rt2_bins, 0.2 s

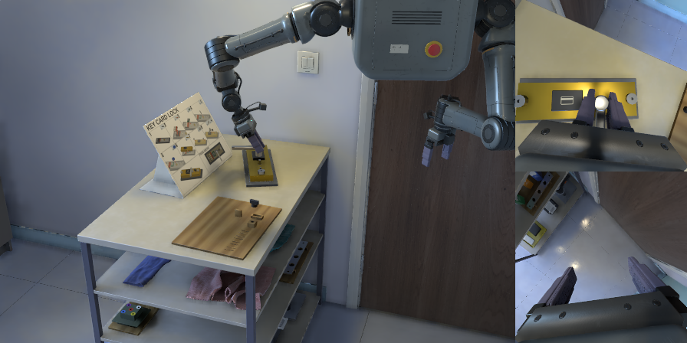R 235 -175 107, 9 7 -99, 63 -78 1, 94. L 293 461 110, -1 -49 -87, -100 4 -1, 24. Base. Camera -1853 307 1040, 90 7 -43, 7 -100 -1

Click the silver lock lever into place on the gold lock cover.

0 128 128 128 128 128 128 0 133 128 121 126 129 133 217 128 128 128
